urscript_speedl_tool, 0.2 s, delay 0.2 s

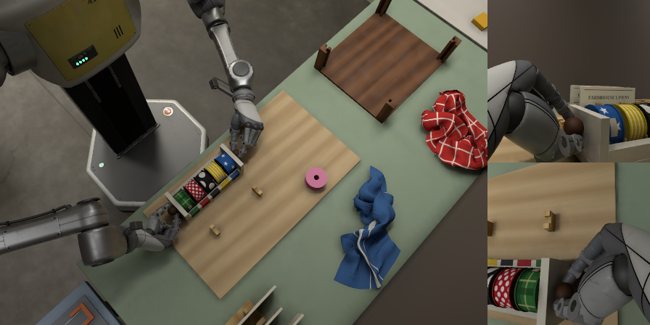R -186 1038 243, 26 49 83, 53 65 -55, 10, tips 15 32 134, 17 67 135, 7 49 68, -12 47 60. L -14 1039 418, -28 51 -82, -55 61 57, 9, tips 16 -33 134, 17 -70 136, 7 -48 68, -12 -47 60. Base. Camera 1093, 0 94 35, 100 0 0

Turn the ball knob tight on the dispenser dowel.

speedl(in_tool([0.002, -0.005, 0.002, -0.41, 0.01, -0.51]), a=5) # right
rq_move(225) # right
set_thumb([0.000, 0.000, 0.000]) # right
set_index([0.000, 0.000, 0.000]) # right
set_middle([0.000, 0.000, 0.000]) # right
set_ring([0.000, 0.000, 0.000]) # right
speedl(in_tool([0.007, -0.006, 0.005, -0.43, 0.02, -0.48]), a=5) # left
rq_move(226) # left
set_thumb([-0.001, 0.006, 0.002]) # left
set_index([0.000, -0.006, 0.000]) # left
set_middle([0.000, 0.000, 0.000]) # left
set_ring([0.000, 0.000, 0.000]) # left
set_base([0.000, 0.000, -0.01])
